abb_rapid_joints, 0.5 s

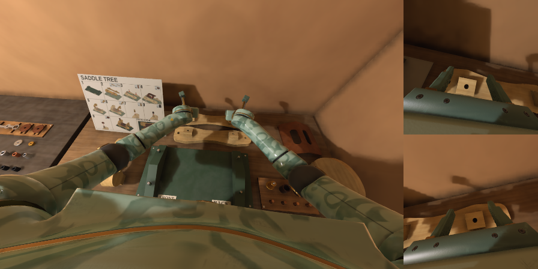R joints 36 10 -46 68 10 -58 -115, 623 -118 90, 77 1 -64, 2 -100 0, 76. L joints 38 14 -52 70 12 -59 -108, 620 131 89, 77 1 -64, 2 -100 0, 76. Torso joints 486. Base. Camera 96 8 650, 54 6 -84, 11 -99 0
T_ROB_R: MoveAbsJ [36.2,10.5,-46.4,68.1,10.1,-57.6,-114.9], vmax, fine, tool0;
T_ROB_R: g_MoveTo 76.0;
T_ROB_L: MoveAbsJ [37.9,14.0,-51.6,69.6,11.9,-59.0,-107.9], vmax, fine, tool0;
T_ROB_L: g_MoveTo 76.0;
Set_torso [486.0];
Set_base [0.0,0.0,0.0];

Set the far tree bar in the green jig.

T_ROB_R: MoveAbsJ [36.0,9.8,-47.5,63.5,7.1,-52.8,-113.9], vmax, fine, tool0;
T_ROB_L: MoveAbsJ [37.7,13.1,-52.6,66.0,9.9,-56.2,-107.4], vmax, fine, tool0;
Set_base [0.0,0.1,0.0];
